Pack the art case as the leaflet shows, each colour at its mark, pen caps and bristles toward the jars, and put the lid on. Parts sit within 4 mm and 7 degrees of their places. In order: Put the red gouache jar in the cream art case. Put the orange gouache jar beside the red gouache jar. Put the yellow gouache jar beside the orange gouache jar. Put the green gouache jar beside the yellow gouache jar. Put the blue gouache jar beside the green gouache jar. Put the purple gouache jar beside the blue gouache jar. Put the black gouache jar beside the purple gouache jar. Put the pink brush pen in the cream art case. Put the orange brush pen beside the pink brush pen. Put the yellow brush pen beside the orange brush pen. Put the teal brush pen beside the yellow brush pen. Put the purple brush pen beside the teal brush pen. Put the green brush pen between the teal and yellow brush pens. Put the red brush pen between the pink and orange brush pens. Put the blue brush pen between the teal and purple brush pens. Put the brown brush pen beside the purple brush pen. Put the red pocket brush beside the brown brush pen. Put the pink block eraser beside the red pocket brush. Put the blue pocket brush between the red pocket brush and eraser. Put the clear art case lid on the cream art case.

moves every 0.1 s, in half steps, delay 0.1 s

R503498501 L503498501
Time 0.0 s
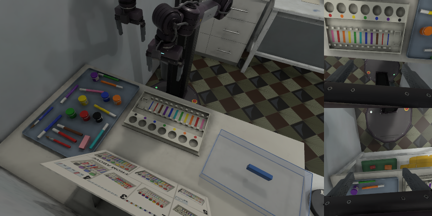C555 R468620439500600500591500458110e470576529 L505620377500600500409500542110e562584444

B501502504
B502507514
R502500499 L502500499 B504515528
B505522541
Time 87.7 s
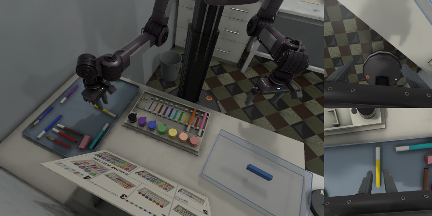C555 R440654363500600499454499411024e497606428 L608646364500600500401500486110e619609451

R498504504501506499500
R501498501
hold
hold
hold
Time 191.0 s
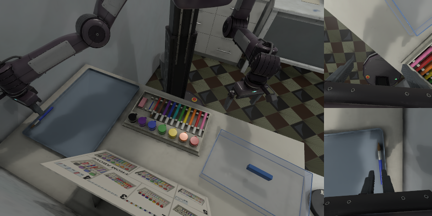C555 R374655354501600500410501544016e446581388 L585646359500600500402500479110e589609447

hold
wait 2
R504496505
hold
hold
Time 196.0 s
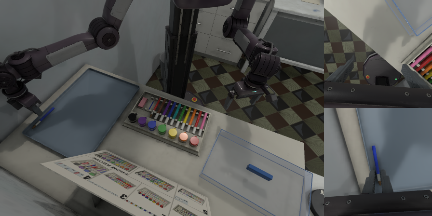C555 R374655353500600501589501454013e448594405 L585646359500600500402500479110e589609447

R501498502
hold
hold
R502502503
R502510503
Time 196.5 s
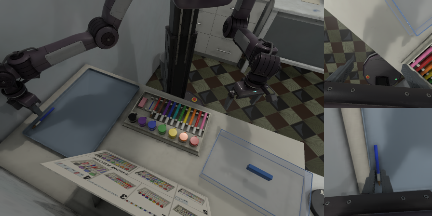C555 R373655353500600501590501457013e448594405 L585646359500600500402500479110e589609447

R501520502
R500528503
R500530503
R501530502497502500500
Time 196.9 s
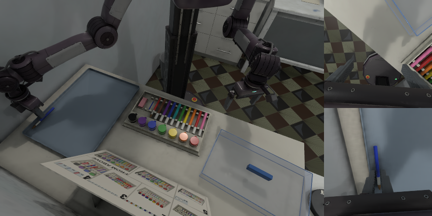C555 R373661353500600501590500457013e447593405 L585646359500600500402500479110e589609447

R501520502
R502512503500500500487
R502504503
hold
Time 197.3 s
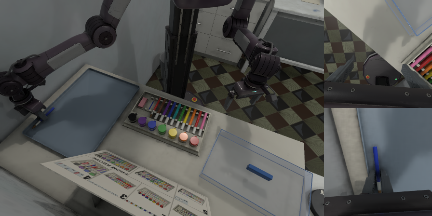C555 R373666353500600500590500456013e446592405 L585646359500600500402500479110e589609447

hold
R502498503
hold
hold
R502492503
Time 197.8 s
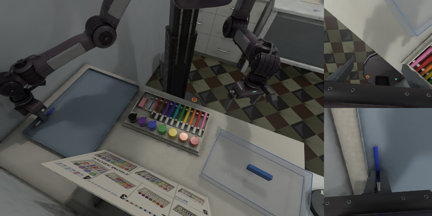C555 R373666353500600500590500456008e446592405 L585646359500600500402500479110e589609447

R502482503
R501468502
R504458502
R518454504498500501500
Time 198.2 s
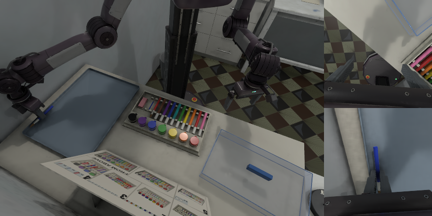C555 R373661353500600500590500456008e447593405 L585646359500600500402500479110e589609447

R537454502496500505500
R562464498492498509500
R586474497489498511500
R609482497487500513500
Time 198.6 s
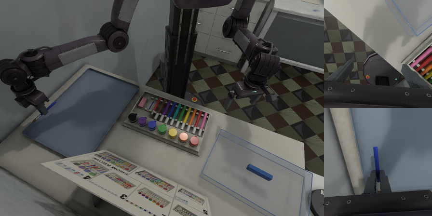C555 R383653353495600495590503457008e456600409 L585646359500600500402500479110e589609447

R622488494487498513500
R625492489489498509500
R626496483490498503500
R624498474492498499500
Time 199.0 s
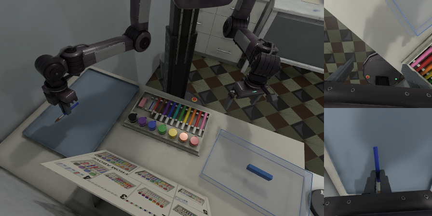C555 R410650351486598486590507457008e477609421 L585646359500600500402500479110e589609447

R624500467494498495500
R622500468495498494500
R622500478498498494500
R622500501501498492500
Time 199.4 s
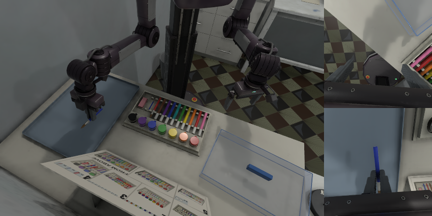C555 R437650344489598482591502458008e487610430 L585646359500600500402500479110e589609447

R622500524504498492500
R621502543507498492500
R617504556511498491500e510490558
R611506568514498492500
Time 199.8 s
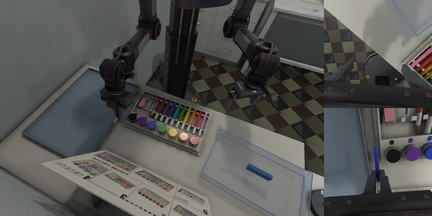C555 R463651349495599486591499459008e489609442 L585646359500600500402500479110e589609447

R604506576515498493500
R589506573514498495500
R574506566512500496500
R551504549510500497500
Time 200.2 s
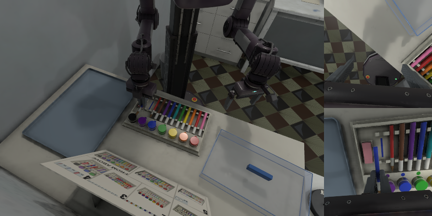C555 R485652365499600496592499460008e487606456 L585646359500600500402500479110e589609447

R529502531
R514500515503500498500
hold
hold
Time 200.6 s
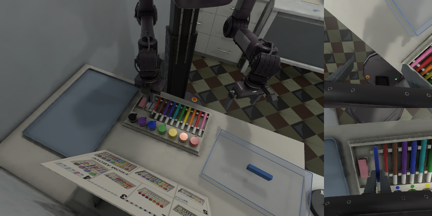C555 R491653370501600500592499460008e485604461 L585646359500600500402500479110e589609447

hold
hold
hold
R498500501
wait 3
R498504501495500504500
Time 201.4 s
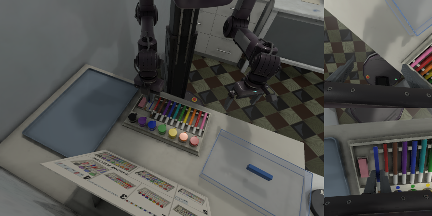C555 R491653370501600500592500460008e486604461 L585646359500600500402500479110e589609447

R498508501491500505500
R498514501491498505500
R498522501491498505500
R500526503492500503500
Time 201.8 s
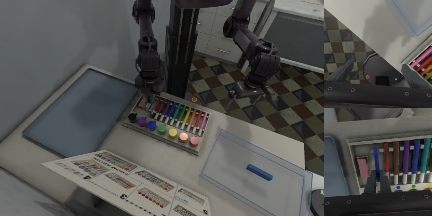C555 R490655370498600495592500460008e481603463 L585646359500600500402500479110e589609447

R501526504494500502500
R501522504497500500500
R502516503502500499500
R502512503506500498500
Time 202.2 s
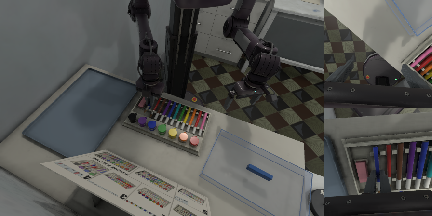C555 R490661370496600491592500461008e478601465 L585646359500600500402500479110e589609447

R500510503508500497500
R500510503508500497500
R500508503508500497500
R498504501506500498500
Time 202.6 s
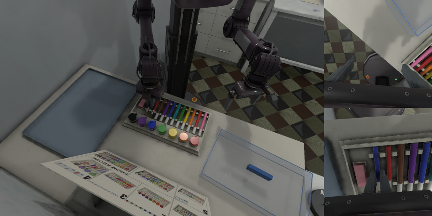C555 R491663370498600496592500461008e483603463 L585646359500600500402500479110e589609447

R498502501504500499514
R498500501502500499505
hold
hold
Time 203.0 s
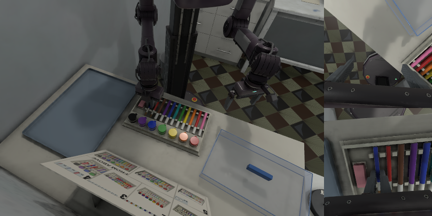C555 R491664371500600500592500461008e486604461 L585646359500600500402500479110e589609447

hold
R500500500
hold
hold
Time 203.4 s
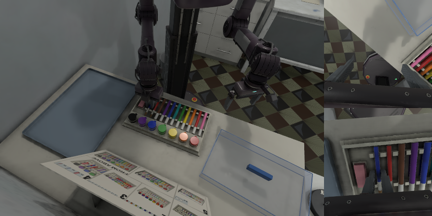C555 R490664370500600500592500461013e486604461 L585646359500600500402500479110e589609447

hold
R500492503
R500484503
R501470502
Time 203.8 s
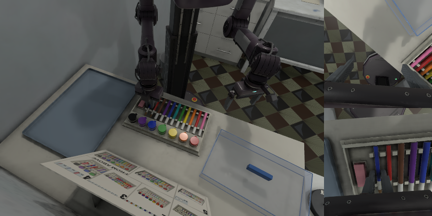C555 R490663370500600500592500461013e486604461 L585646359500600500402500479110e589609447

R501458502
R501448502
R500442503
R500444503
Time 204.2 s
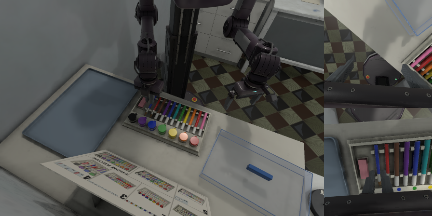C555 R490653370500600500592500461013e486604461 L585646359500600500402500479110e589609447

R501454502
R501468502
R500480500
R498490501
